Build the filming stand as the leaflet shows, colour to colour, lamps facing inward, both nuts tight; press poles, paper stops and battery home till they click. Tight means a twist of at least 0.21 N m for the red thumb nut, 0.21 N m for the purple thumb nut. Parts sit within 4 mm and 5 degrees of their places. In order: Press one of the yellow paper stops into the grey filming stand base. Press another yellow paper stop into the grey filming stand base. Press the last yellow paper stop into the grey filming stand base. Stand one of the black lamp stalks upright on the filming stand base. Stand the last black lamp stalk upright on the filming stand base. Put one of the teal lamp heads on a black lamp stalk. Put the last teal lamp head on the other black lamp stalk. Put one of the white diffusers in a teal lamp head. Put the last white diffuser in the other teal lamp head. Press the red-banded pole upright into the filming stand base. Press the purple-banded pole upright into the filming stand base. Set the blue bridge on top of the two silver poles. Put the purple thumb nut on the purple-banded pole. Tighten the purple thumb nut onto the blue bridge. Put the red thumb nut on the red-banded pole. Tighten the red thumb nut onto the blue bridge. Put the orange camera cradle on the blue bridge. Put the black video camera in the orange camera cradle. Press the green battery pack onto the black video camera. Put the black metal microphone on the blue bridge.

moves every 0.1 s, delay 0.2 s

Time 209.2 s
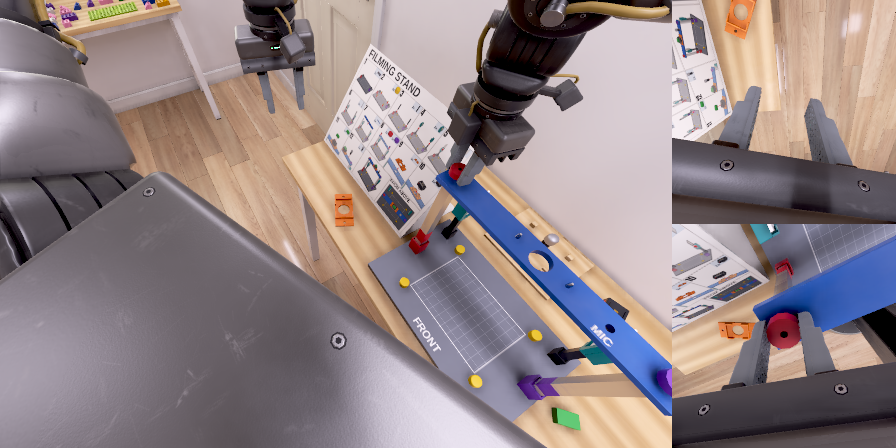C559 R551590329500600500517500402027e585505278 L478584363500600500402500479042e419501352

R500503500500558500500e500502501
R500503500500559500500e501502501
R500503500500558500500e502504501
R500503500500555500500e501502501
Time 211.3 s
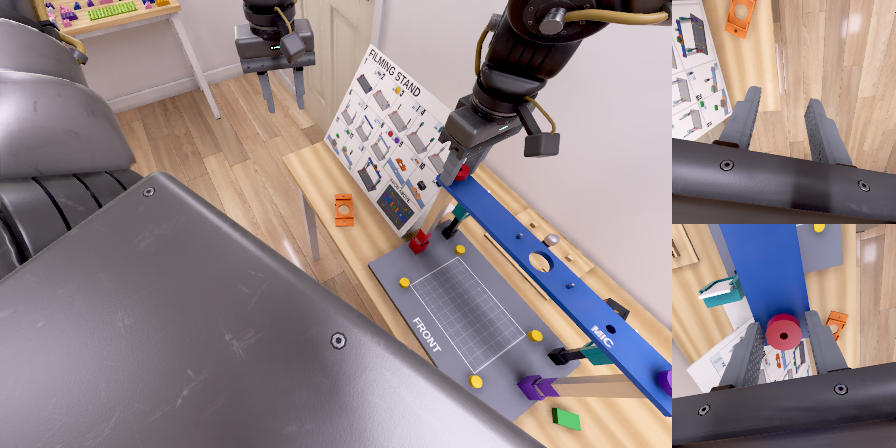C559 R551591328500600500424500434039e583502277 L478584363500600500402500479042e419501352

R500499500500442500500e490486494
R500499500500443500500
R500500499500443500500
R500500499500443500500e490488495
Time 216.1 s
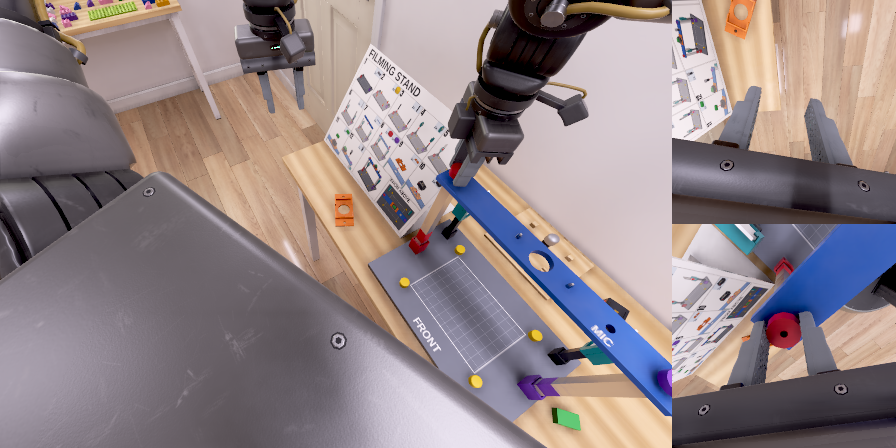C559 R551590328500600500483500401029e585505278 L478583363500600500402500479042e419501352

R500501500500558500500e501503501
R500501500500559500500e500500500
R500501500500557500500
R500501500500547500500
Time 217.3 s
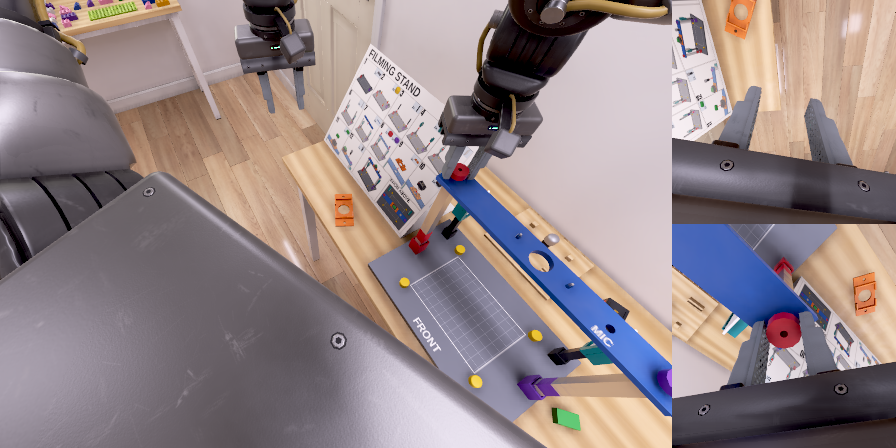C559 R551590328500600500400500503029e586507279 L478584363500600500402500479042e419501352

R500499500500449500500
R500499499500443500500e492486495
R500500499500442500500
R500500499500442500500
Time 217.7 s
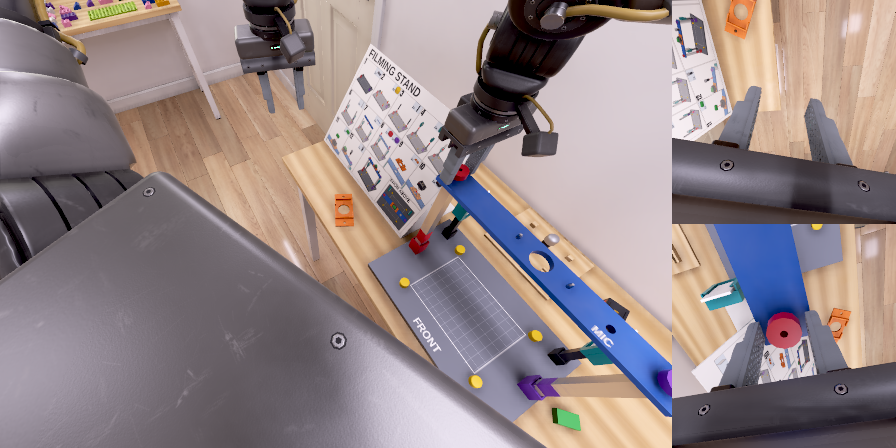C559 R551591328500600500421500439039e584503277 L478584363500600500402500479042e419501352

R500500500500442500500e491487495
R500499500500442500500
R500499500500442500500
R500500499500442500500e489487494
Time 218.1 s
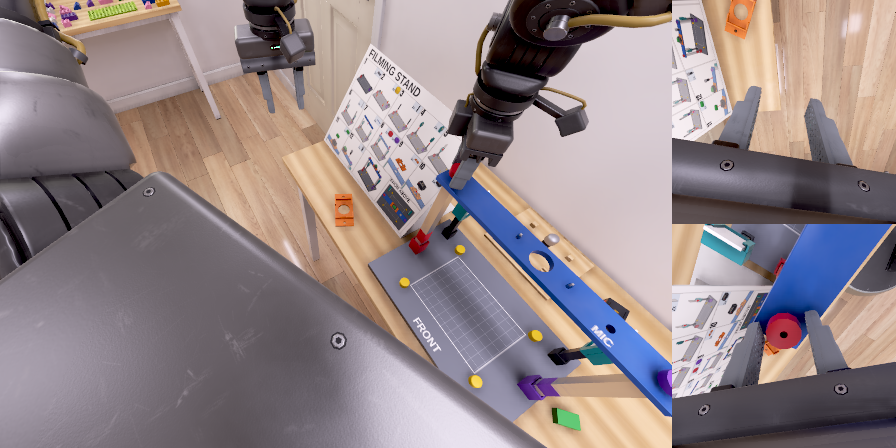C559 R551591328500600500480500402039e581500276 L478584363500600500402500479042e419501352

R500500500500442500500
R500500500500442500500e494493497
R500499500500442501500
R501500500500442501500e501499499
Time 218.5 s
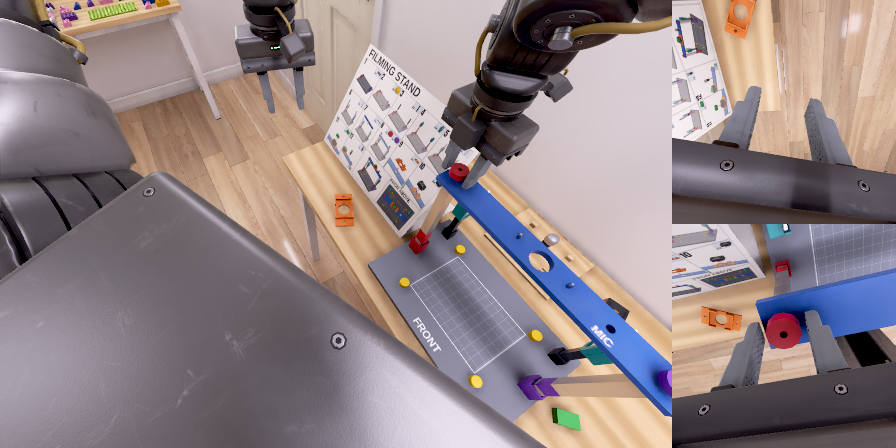C559 R551591328501600500566499425039e576494274 L478584363500600500402500479042e419501352

R501500500500442500500e502501500
R500500500500441500500
R500500500500442500500e500499499
R500500499500442500500e503502500
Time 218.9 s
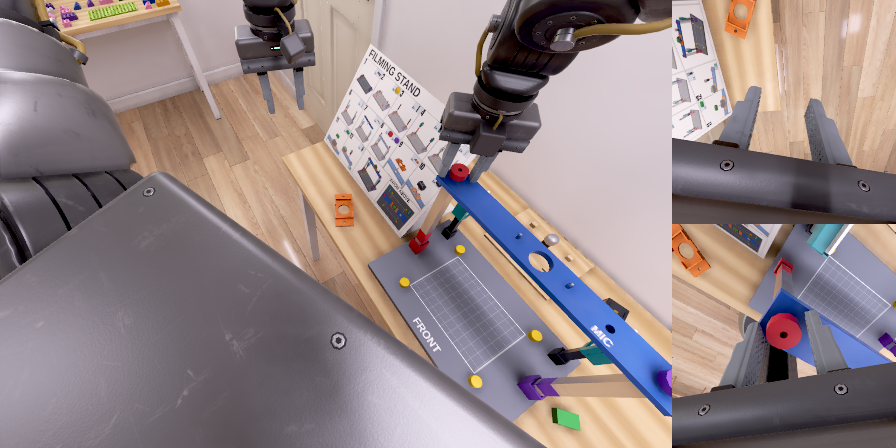C559 R551591328500600500599500486039e576494274 L478584363500600500402500479042e419501352

R500500499500443500500
R500500500500442500500e500499499
R500500500500442500500e502501500
R500499500500442501500e502501500
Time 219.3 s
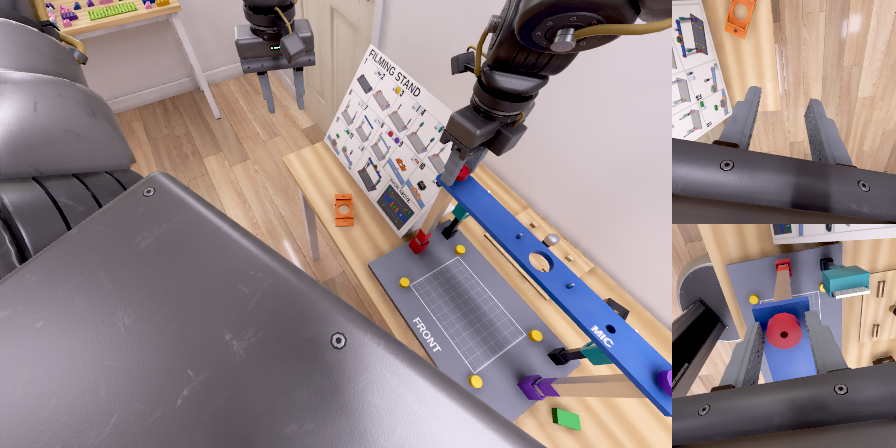C559 R551591328500600500578500562039e575493273 L478584363500600500402500479042e419501352

R500500500500441500500e500499499
R500500500500442500500e501501500
R500500499500443500500
R501500500500453500500e501500500
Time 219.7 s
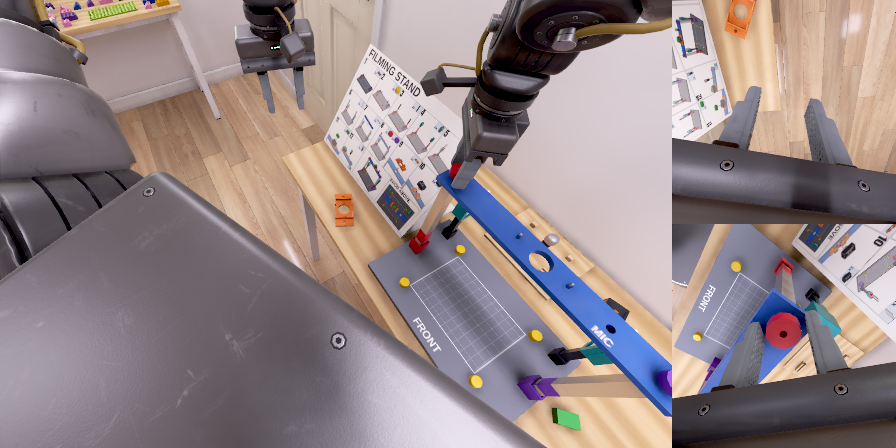C559 R551591328500600500508500600039e576493273 L478584363500600500402500479042e419501352

R500499500500468500486
R500500500500493500500
R500500500500516500500
R500500500500538500500
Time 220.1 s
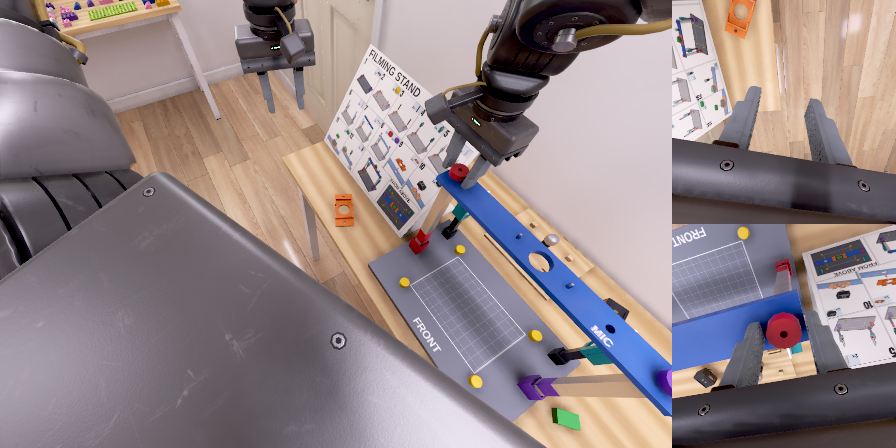C559 R551591328500600500453500588036e576493273 L478584363500600500402500479042e419501352

R500500500500551500500
R500500500500557500500
R500500500500558500496
R500500500500559500500
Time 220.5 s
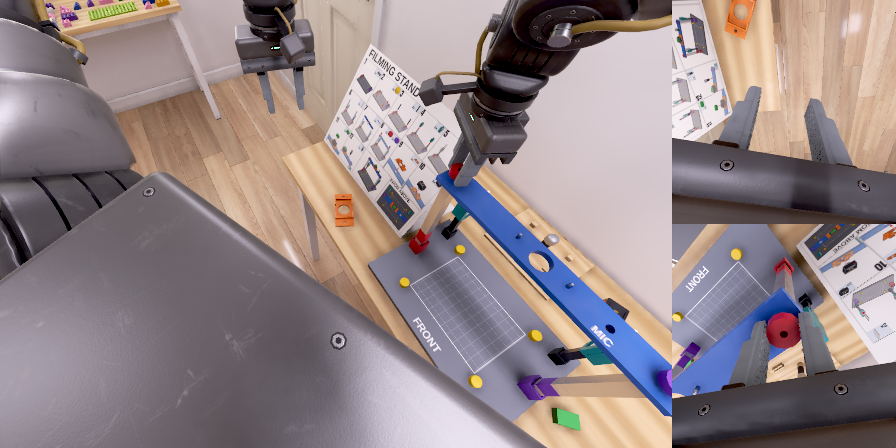C559 R551591328500600500506500600027e578496274 L478584363500600500402500479042e419501352

R500500500500558500500
R500500500500559500500
R500500500500558500500
R500500500500558500500
